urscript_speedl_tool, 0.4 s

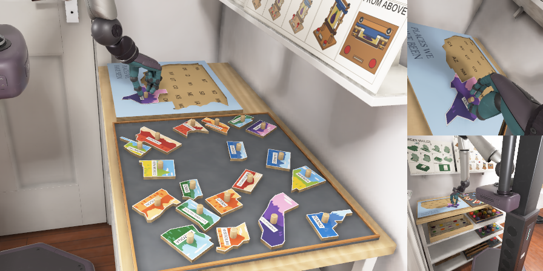R -143 472 1084, 5 100 4, 72 -6 69, 20, tips 15 30 124, 24 64 125, 6 65 125, -10 42 58, -22 40 53. Base. Camera 511, 3 49 87, 100 -6 0

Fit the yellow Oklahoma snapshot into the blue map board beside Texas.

speedl(in_tool([-0.043, -0.035, -0.036, 0.00, 0.00, 0.00]), a=5)
rq_move(201)
set_thumb([0.000, 0.003, 0.000])
set_index([0.000, 0.000, 0.000])
set_middle([0.000, 0.000, 0.000])
set_ring([0.000, -0.002, 0.011])
set_little([0.000, -0.002, 0.010])
set_base([0.000, 0.000, 0.000])
